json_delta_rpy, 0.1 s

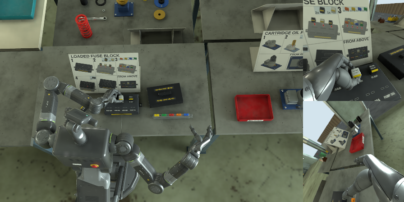R 173 -648 187, 95 20 -24, 12 -95 -30, 96, tips 15 -12 123, 21 106 124, 4 106 125, -13 107 122, -28 104 102. L 373 -152 62, 6 -59 -81, -100 -10 0, 13, tips 18 -26 124, 16 -62 125, 6 -45 63, -10 -42 56, -22 -42 51. Base. Camera -257 -425 1783, 34 4 -94, 7 -100 -2

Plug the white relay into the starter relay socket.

{"right": {"position": {"x": 0.4, "y": -0.2, "z": -0.2}}, "left": {"position": {"x": 0.6, "y": -0.2, "z": 6.0}, "grip": 0.00}}
